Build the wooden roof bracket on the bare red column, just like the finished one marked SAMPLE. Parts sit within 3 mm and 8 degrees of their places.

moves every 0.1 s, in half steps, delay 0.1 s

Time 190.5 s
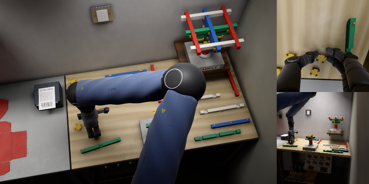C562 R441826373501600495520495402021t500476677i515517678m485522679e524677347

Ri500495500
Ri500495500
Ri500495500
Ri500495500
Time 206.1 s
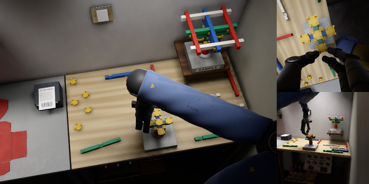C562 R499787364499600494483494402015t500478676i515522678m485508676e577667300

R497506499
R496508501
R497508499
hold
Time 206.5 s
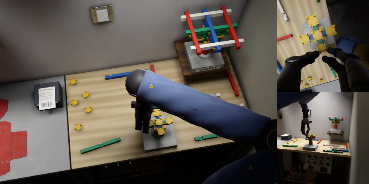C562 R499789364500600494481495402015t500478676i515522678m485508676e577668302

R499502498
R497500499
hold
hold
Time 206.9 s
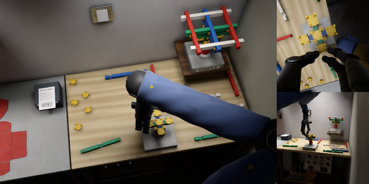C562 R499790365500600494481495402015t500478676i515522678m485508676e577669302

hold
Rt500502499i500497499
Rt500501500i500499500
Rt500498500i500502500m500502500
Rt500497500i500503500m500503500
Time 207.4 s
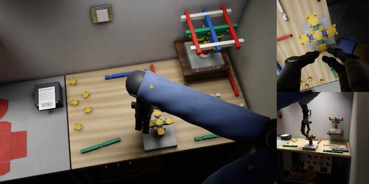C562 R499790365500600494481495402015t500477676i515522678m485508676e577669302

Rt500496500i500504500m500505500
Rt500494500i500506500m500511501
Rt500497500i500502500m500515501
Rt500499500m500513501
